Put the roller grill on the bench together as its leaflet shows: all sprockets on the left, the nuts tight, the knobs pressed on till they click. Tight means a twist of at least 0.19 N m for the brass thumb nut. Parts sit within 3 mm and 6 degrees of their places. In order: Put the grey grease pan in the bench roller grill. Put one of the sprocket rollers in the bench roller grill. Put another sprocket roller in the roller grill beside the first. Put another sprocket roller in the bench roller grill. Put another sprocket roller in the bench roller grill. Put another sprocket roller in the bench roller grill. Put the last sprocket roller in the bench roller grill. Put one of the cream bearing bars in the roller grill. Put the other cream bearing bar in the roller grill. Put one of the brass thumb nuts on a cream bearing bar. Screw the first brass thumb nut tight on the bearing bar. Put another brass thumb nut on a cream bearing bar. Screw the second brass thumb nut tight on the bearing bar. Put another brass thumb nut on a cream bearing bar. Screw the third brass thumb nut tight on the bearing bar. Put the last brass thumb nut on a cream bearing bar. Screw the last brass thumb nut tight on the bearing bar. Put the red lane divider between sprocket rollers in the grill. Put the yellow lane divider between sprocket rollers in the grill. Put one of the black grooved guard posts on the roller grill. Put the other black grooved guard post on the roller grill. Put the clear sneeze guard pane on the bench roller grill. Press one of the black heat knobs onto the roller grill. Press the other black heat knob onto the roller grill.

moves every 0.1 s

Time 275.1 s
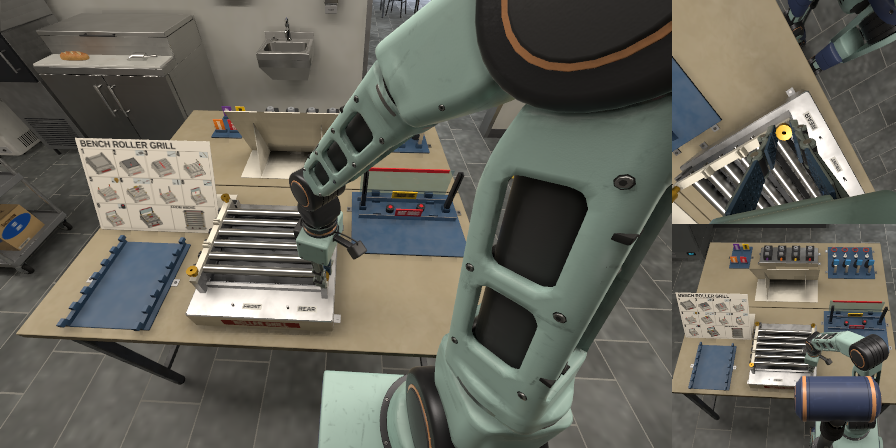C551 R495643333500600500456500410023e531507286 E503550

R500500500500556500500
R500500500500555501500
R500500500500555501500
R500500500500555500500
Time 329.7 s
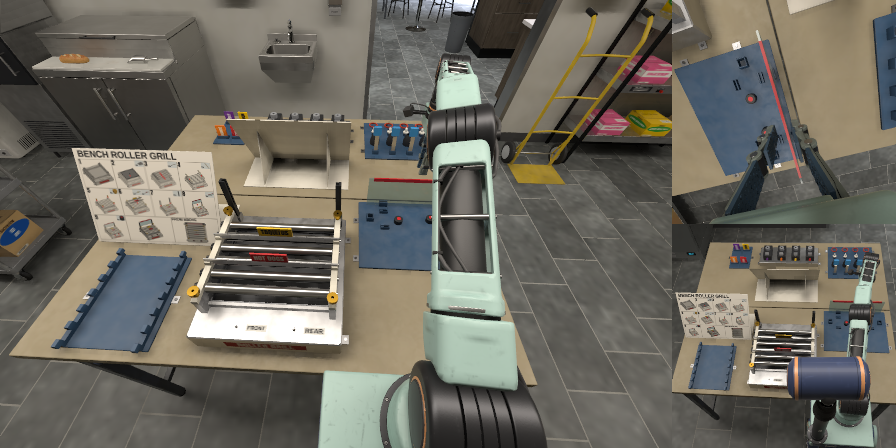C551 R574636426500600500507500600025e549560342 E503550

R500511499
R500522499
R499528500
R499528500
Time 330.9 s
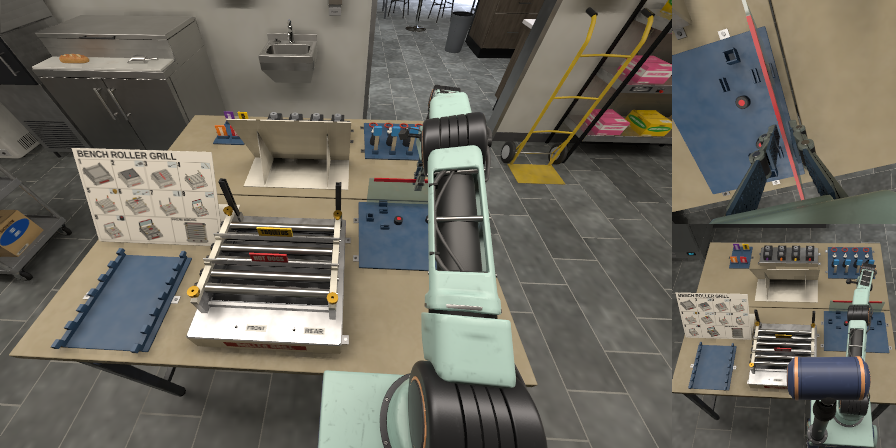C551 R574654426500600500506500600014e548564343 E503550

hold
R500500500
hold
hold
hold
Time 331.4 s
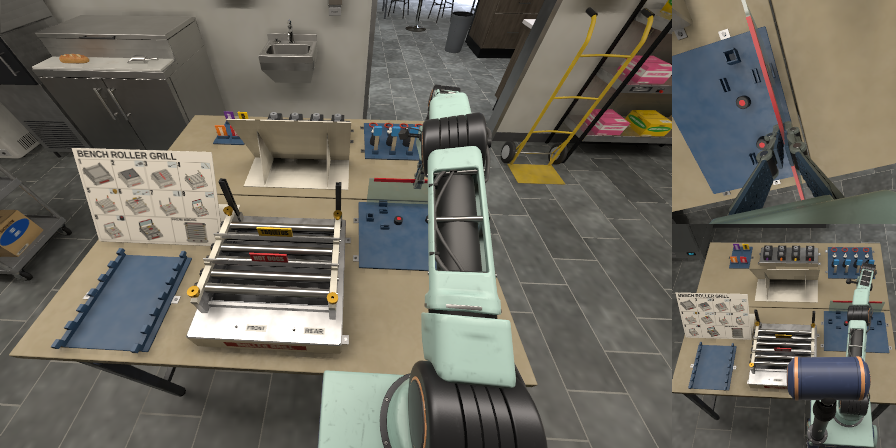C551 R574654425500600500506500600003e548564344 E503550

R500484500
R499467500
R492452498
R482449495
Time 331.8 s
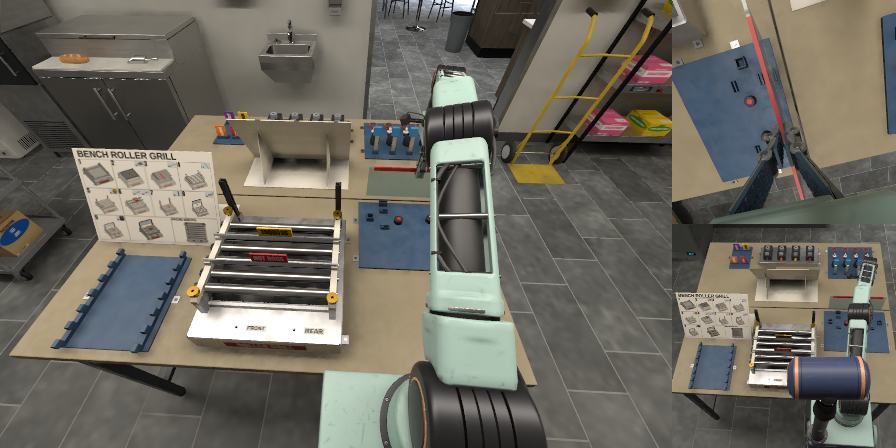C551 R572642425500600500506500600003e547559341 E503550

R465455490
R452466484
R445473482
R445475482
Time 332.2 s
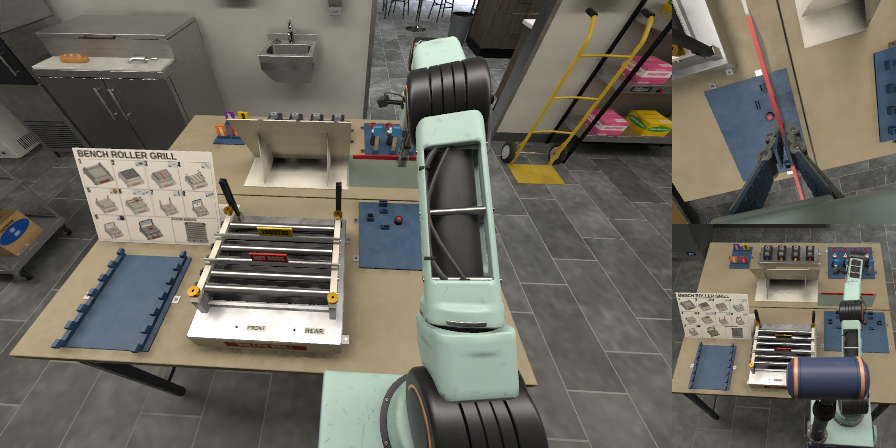C551 R551625419501600501506499600003e536543334 E503550

R444475483499500500500
R446475483
R446475483
R444474482
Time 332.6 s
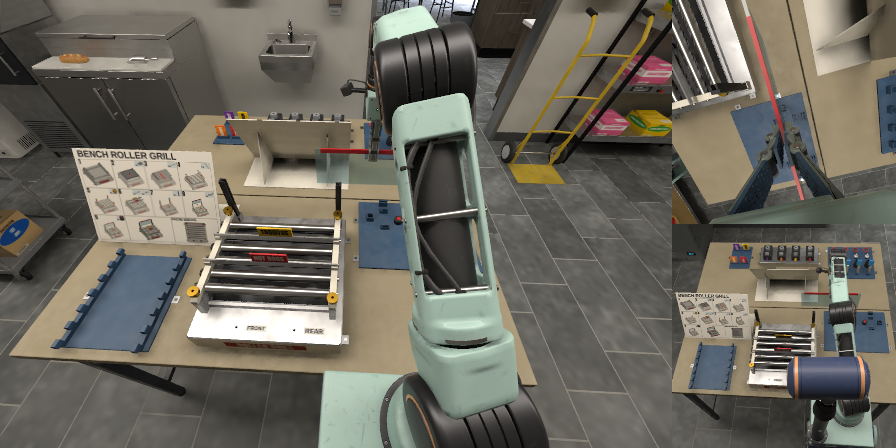C551 R527614412501600500507500600003e524533325 E503550

R444474482
R445475483
R445475483
R444475483
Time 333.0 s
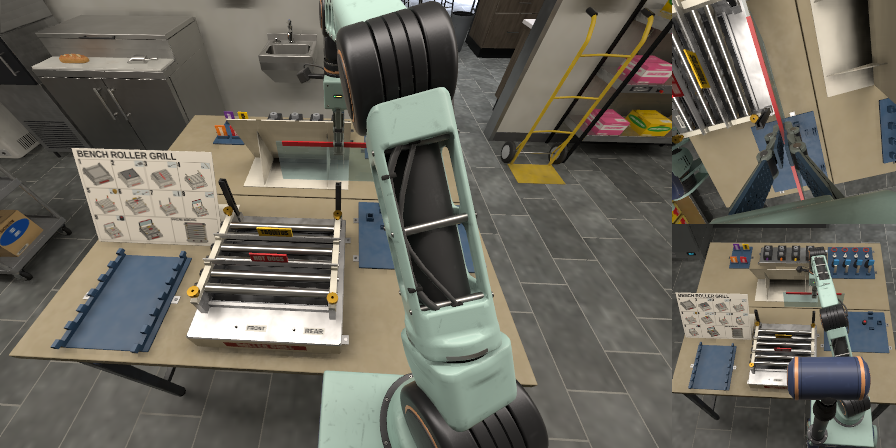C551 R503603405501600500507500600003e515528318 E503550

R445474483
R445475483
R445476483
R446478483
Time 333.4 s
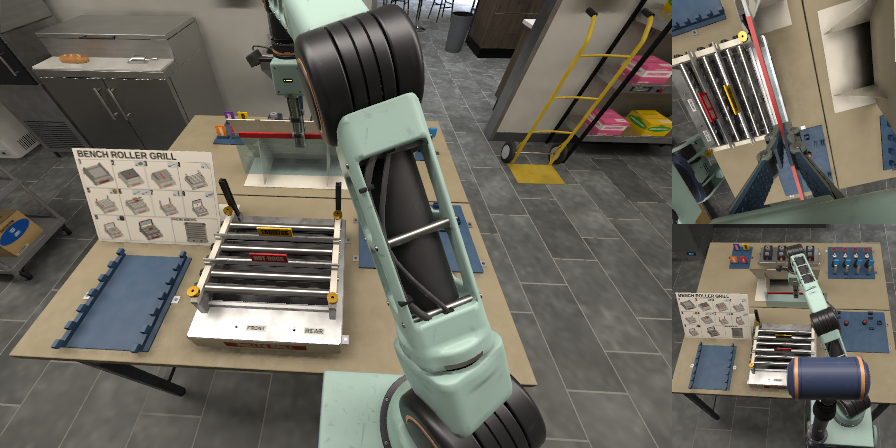C551 R479593398501600500507500600003e506528314 E503550

R454484486
R465492490
R481501494
R494506498
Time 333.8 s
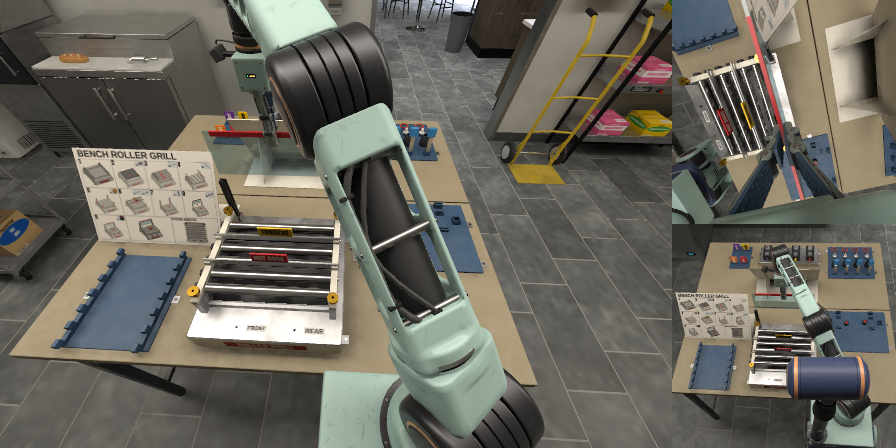C551 R466591394501600500506500600003e501531314 E503550

R500506500500500500500
R501504500
hold
R500500500
hold
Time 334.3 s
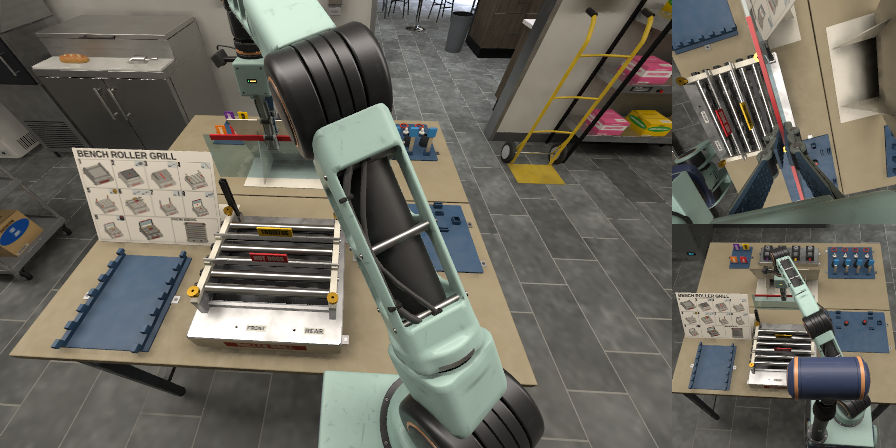C551 R466592394501600500506500600003e500531313 E503550

hold
hold
R500500499500500501500
R500503499501500503500
R501504498501500504500
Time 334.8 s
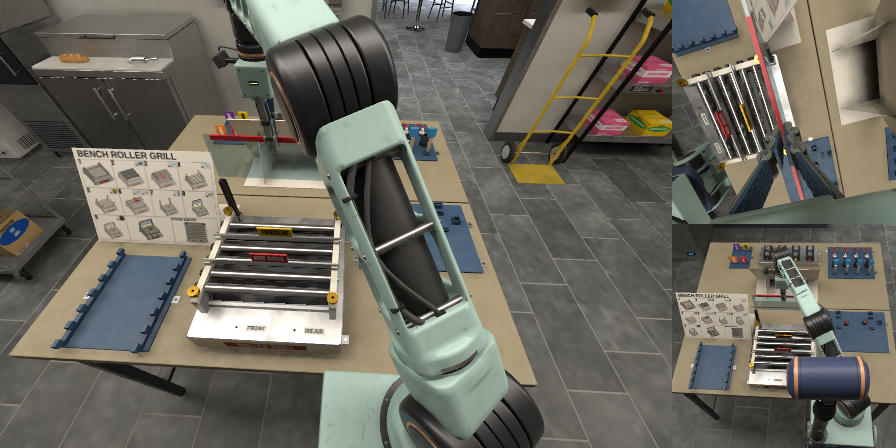C551 R466593394498600501506499600003e501529312 E503550

R501504499
R501505500
R500506500
R500504500
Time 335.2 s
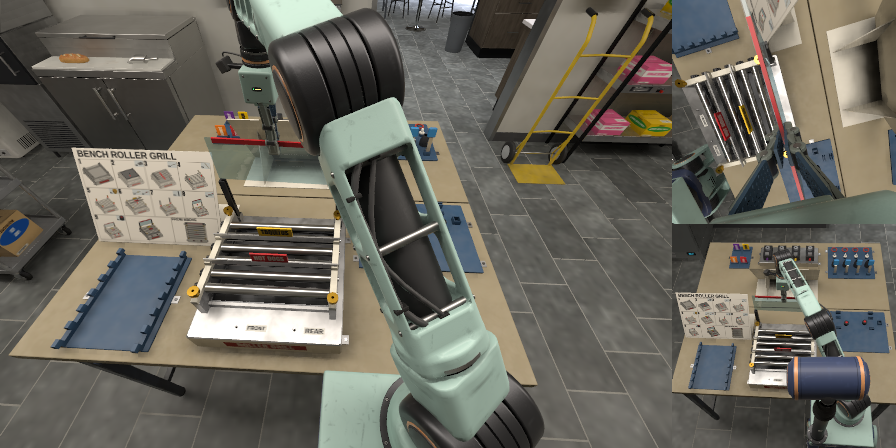C551 R466596394497600501506499600003e502528311 E503550

R502502499
R504501499
R503501500500500499500
R500502500
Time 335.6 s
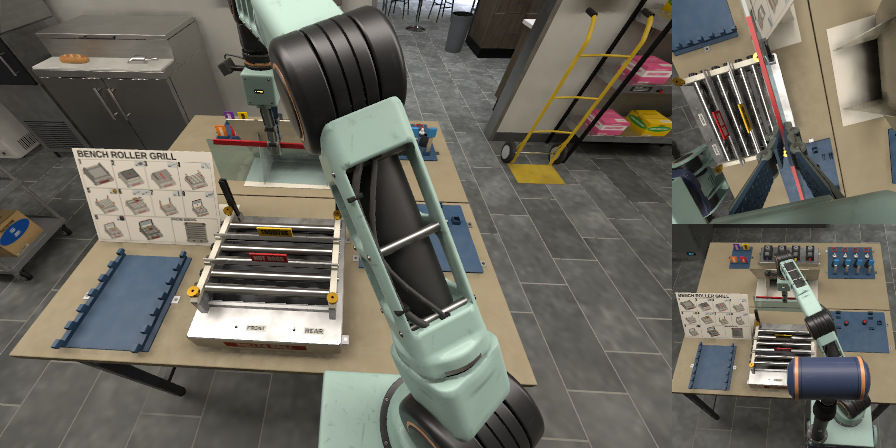C551 R467597394498600501506499600003e502528311 E503550

R498504500500500498500
R498504500
R498503500500500499500
R499503500
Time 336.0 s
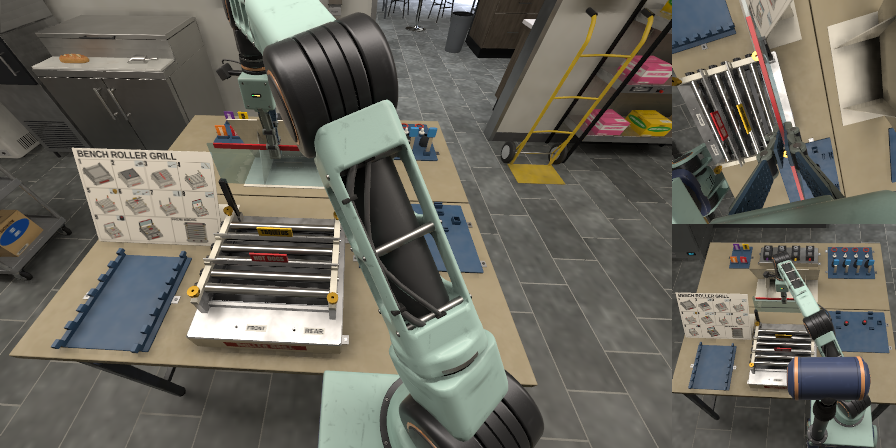C551 R466598394500600501506499600003e501529312 E503550

R499502500
hold
hold
hold
R500503500
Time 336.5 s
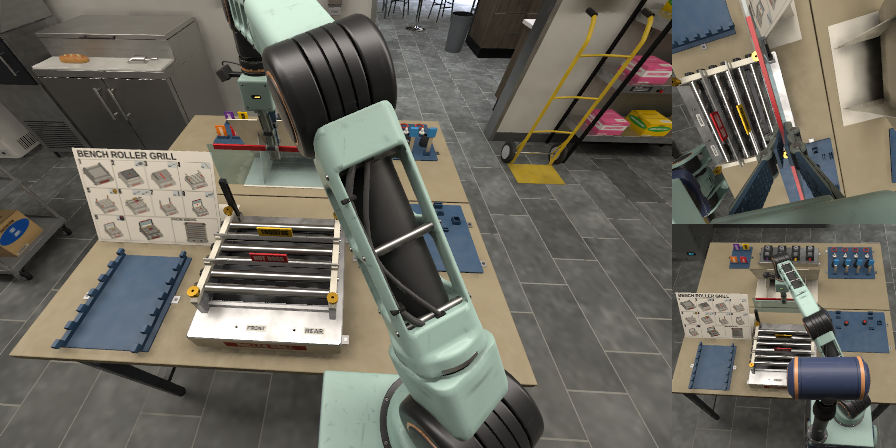C551 R466599394500600501506499600003e500529312 E503550

R500508500
R500517499
R500525499
R500529500
